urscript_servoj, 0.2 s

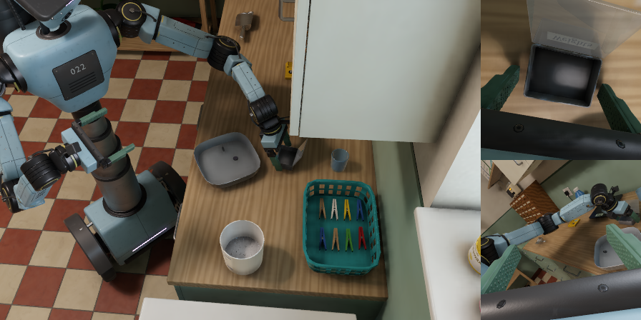R joints 42 15 -11 107 -77 81 -10, 422 -43 347, -7 100 -7, 91 3 -40, 110. L joints 54 44 -52 73 -131 81 51, 579 409 23, 28 16 -95, 52 -85 1, 100. Torso joints 308. Camera 1263 -272 1207, -50 37 -78, 63 77 -4
servoj([0.7413, 0.2635, -0.1859, 1.8708, -1.3506, 1.4150, -0.1701]) # right
rq_move(0) # right
servoj([0.9500, 0.7764, -0.9055, 1.2698, -2.2904, 1.4075, 0.8966]) # left
rq_move(23) # left
set_torso([0.308])

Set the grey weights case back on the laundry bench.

servoj([0.7411, 0.2636, -0.1857, 1.8716, -1.3505, 1.4149, -0.1697]) # right
servoj([0.9596, 0.7934, -0.8996, 1.3112, -2.2808, 1.4411, 0.9104]) # left
